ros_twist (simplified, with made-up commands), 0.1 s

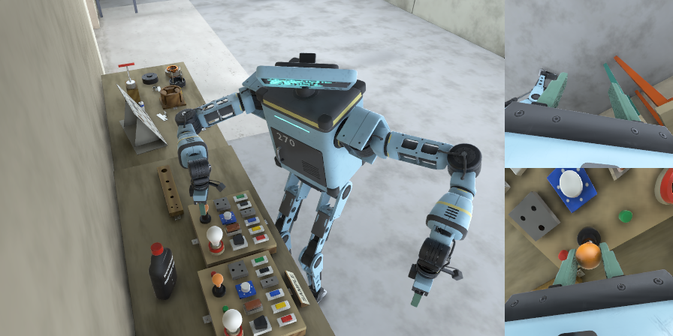R 478 -159 120, 0 -1 -100, 73 68 -1, 36. L 249 646 107, 0 1 -100, 97 24 0, 68. Base. Camera 1151 802 1258, -55 -55 -63, -70 72 -2

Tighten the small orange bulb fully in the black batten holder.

right_twist: {linear: {x: 0.000, y: 0.000, z: -0.020}, angular: {x: 0.00, y: 0.00, z: -0.35}}
right_gripper: {position: 0.031}
left_twist: {linear: {x: 0.000, y: 0.000, z: 0.000}, angular: {x: 0.00, y: 0.00, z: 0.00}}
left_gripper: {position: 0.068}
cmd_vel: {linear: {x: 0.000, y: 0.000}, angular: {z: 0.00}}
